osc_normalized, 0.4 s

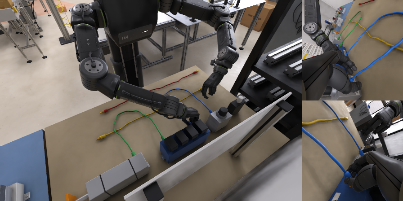R 590 17 897, 32 7 -94, -9 99 4, 7, tips 16 29 103, 21 50 106, 6 48 105, -9 36 47, -18 35 43. L 526 187 931, 33 -4 -94, 0 100 -5, 26, tips 12 -20 104, 20 -58 105, 5 -58 105, -8 -34 55, -18 -33 50. Base. Camera 825 -309 1505, -57 30 -77, 51 86 -4

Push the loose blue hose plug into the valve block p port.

[0.013, -0.003, -0.008, 0.003, -0.014, 0.010, 1.00, 0.007, -0.003, -0.001, 0.000, 0.000, 0.000, 0.001, -0.004, -0.009, 0.000, 0.000, 0.000, 0.000, 0.000, 0.000, 0.003, 0.001, -0.002, 0.000, 0.000, 0.000, 0.37, 0.000, 0.000, 0.000, 0.000, 0.000, 0.000, 0.000, 0.000, 0.000, 0.000, 0.000, 0.000, 0.000, 0.000, 0.000, 0.000, 0.000, 0.000]
